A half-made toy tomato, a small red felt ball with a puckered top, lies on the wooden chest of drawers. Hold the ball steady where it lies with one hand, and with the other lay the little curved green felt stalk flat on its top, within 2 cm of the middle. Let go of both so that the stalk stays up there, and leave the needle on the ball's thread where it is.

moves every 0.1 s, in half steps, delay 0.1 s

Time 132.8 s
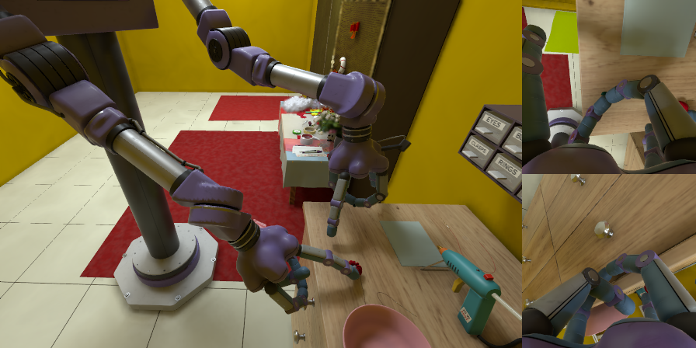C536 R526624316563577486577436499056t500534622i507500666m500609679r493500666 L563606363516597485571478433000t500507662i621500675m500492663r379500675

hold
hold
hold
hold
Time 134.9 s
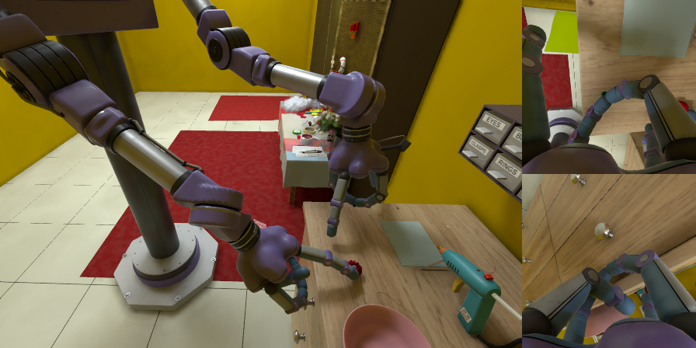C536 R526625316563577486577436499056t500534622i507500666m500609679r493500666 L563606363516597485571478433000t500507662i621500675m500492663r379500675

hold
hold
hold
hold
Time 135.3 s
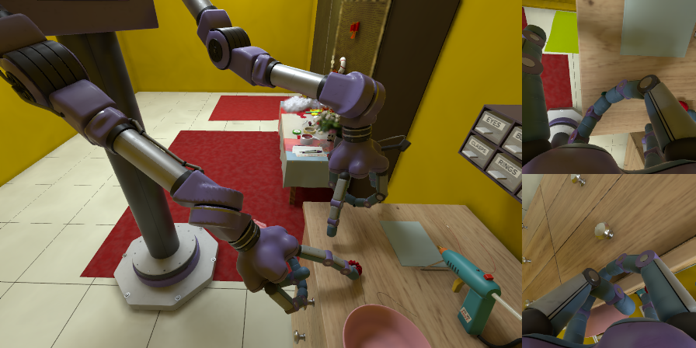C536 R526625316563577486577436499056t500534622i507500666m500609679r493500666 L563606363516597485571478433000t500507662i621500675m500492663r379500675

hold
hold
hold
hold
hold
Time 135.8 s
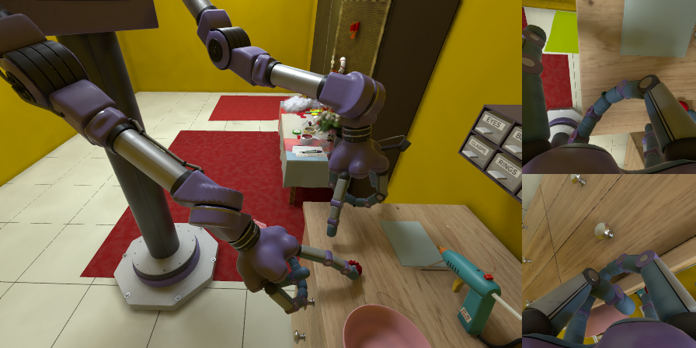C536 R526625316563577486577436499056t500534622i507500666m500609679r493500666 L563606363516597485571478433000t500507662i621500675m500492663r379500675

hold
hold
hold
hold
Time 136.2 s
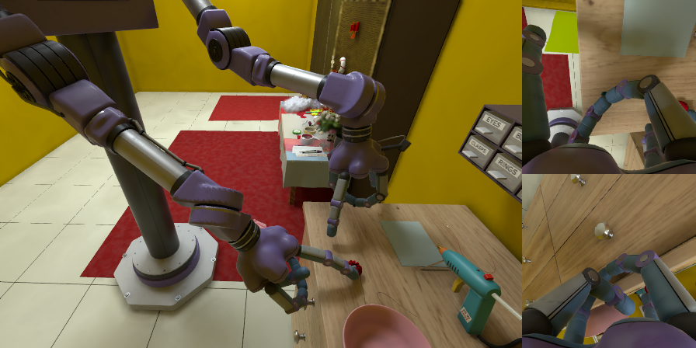C536 R526625316563577486577436499056t500534622i507500666m500609679r493500666 L563606363516597485571478433000t500507662i621500675m500492663r379500675

hold
hold
hold
hold
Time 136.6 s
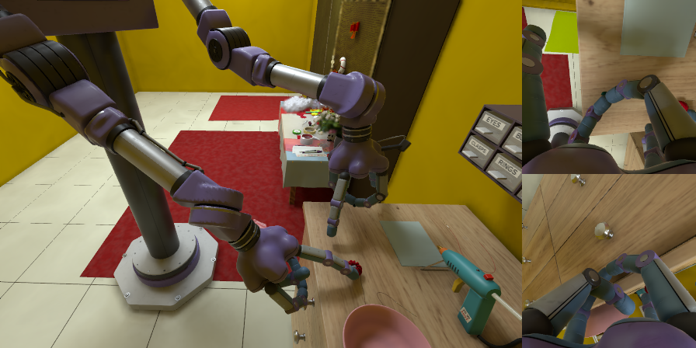C536 R526625316563577486577436499056t500534622i507500666m500609679r493500666 L563606363516597485571478433000t500507662i621500675m500492663r379500675

hold
hold
hold
hold
hold
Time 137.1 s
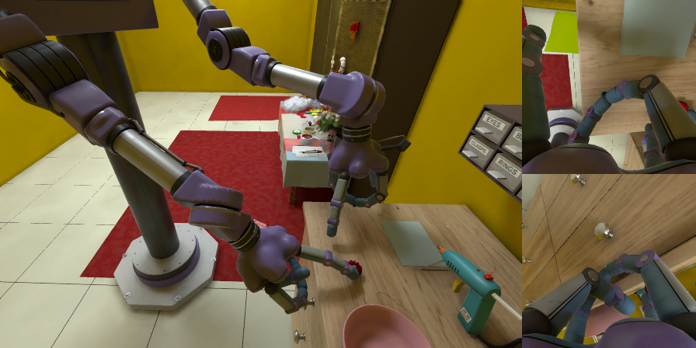C536 R526625316563577486577436499056t500534622i507500666m500609679r493500666 L563606363516597485571478433000t500507662i621500675m500492663r379500675

hold
hold
hold
hold
hold
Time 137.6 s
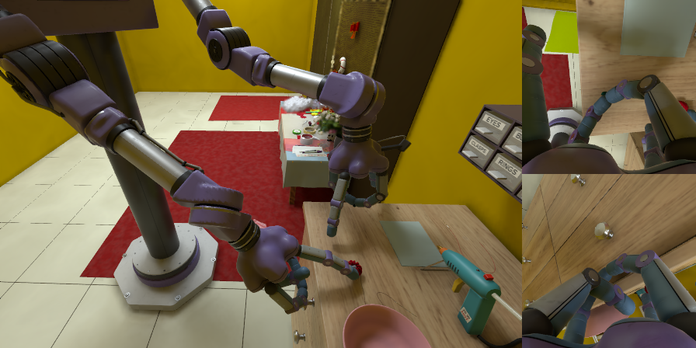C536 R526625316563577486577436499056t500534622i507500666m500609679r493500666 L563606363516597485571478433000t500507662i621500675m500492663r379500675

hold
hold
hold
hold
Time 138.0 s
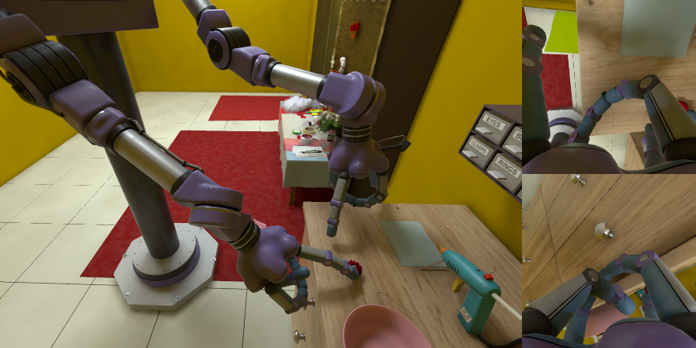C536 R526625316563577486577436499056t500534622i507500666m500609679r493500666 L563606363516597485571478433000t500507662i621500675m500492663r379500675

hold
hold
R500502500
R500504500
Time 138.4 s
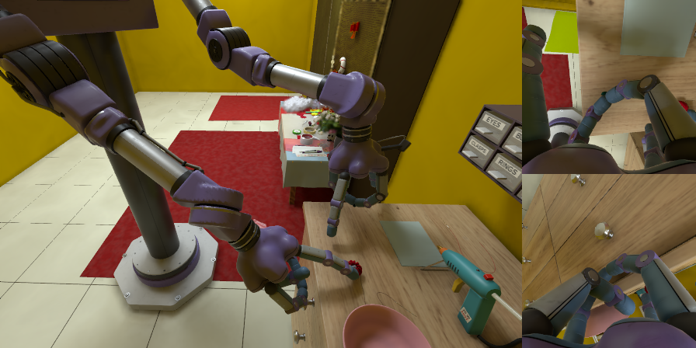C536 R526625316563577486577436499056t500534622i507500666m500609679r493500666 L563606363516597485571478433000t500507662i621500675m500492663r379500675

hold
hold
hold
hold
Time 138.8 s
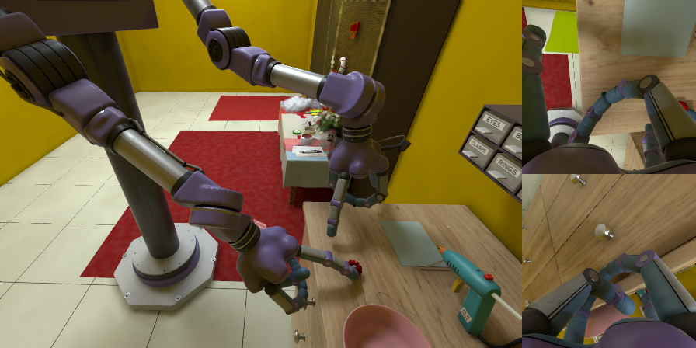C536 R526625316563576486577436499056t500534622i507500666m500610679r493500666 L563606363516597485571478433000t500507662i621500675m500492663r379500675

hold
hold
hold
hold
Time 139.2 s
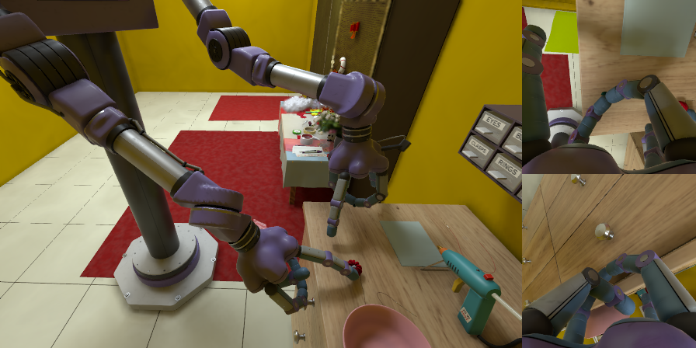C536 R526625316563576486577436499056t500534622i507500666m500610679r493500666 L563606363516597485571478433000t500507662i621500675m500492663r379500675

hold
hold
hold
hold
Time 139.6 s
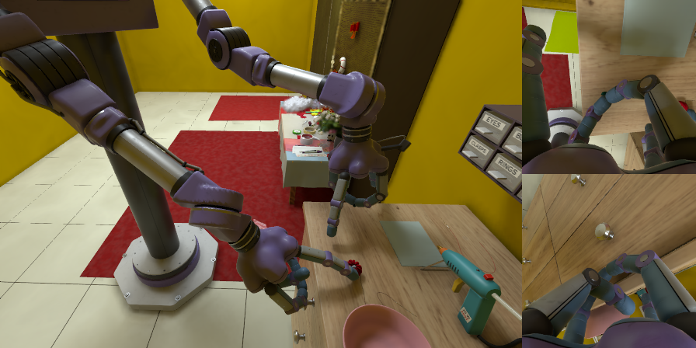C536 R526625316563577486577436499056t500534622i507500666m500610679r493500666 L563606363516597485571478433000t500507662i621500675m500492663r379500675

hold
hold
hold
hold
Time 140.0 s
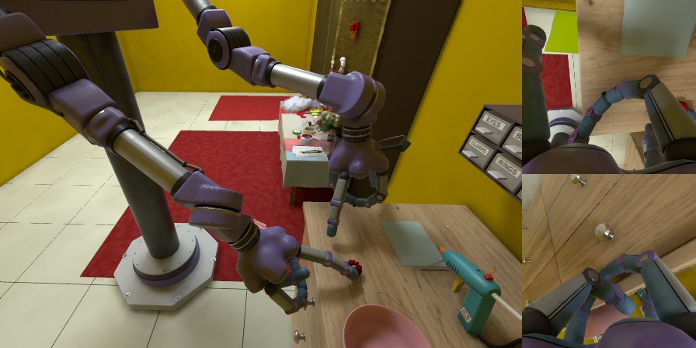C536 R526625316563577486577436499056t500534622i507500666m500610679r493500666 L563606363516597485571478433000t500507662i621500675m500492663r379500675

hold
hold
hold
hold
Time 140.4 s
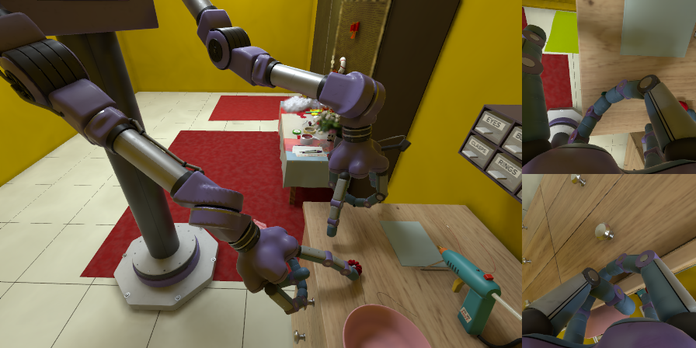C536 R526625316563577486577436499056t500534622i507500666m500610679r493500666 L563606363516597485571478433000t500507662i621500675m500492663r379500675

hold
hold
hold
hold
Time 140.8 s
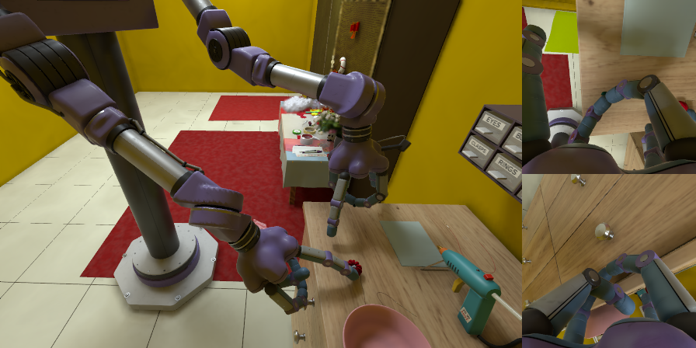C536 R526625316563577486577436499056t500534622i507500666m500610679r493500666 L563606363516597485571478433000t500507662i621500675m500492663r379500675

hold
hold
hold
hold
hold
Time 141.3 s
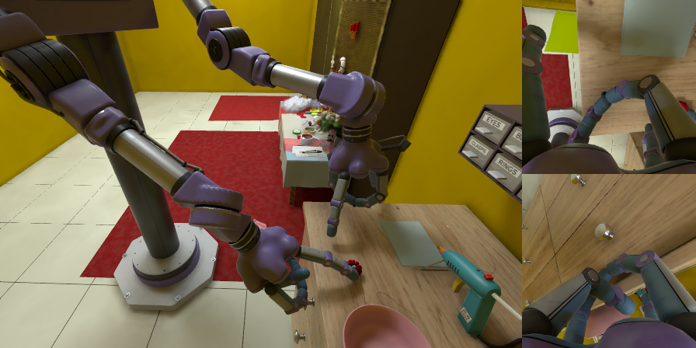C536 R526625316563577486577436499056t500534622i507500666m500610679r493500666 L563606363516597485571478433000t500507662i621500675m500492663r379500675

hold
hold
hold
hold
hold
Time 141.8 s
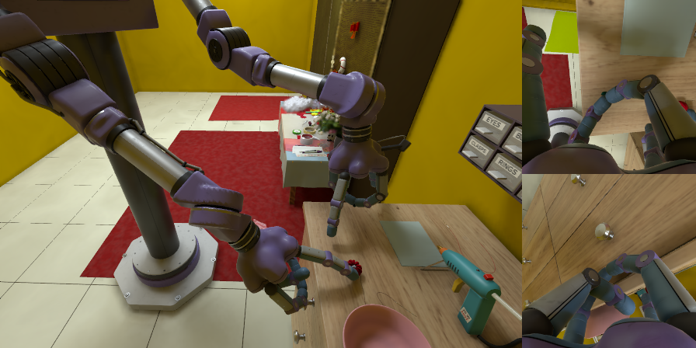C536 R526625316563577486577436499056t500534622i507500666m500610679r493500666 L563606363516597485571478433000t500507662i621500675m500492663r379500675

hold
hold
hold
hold
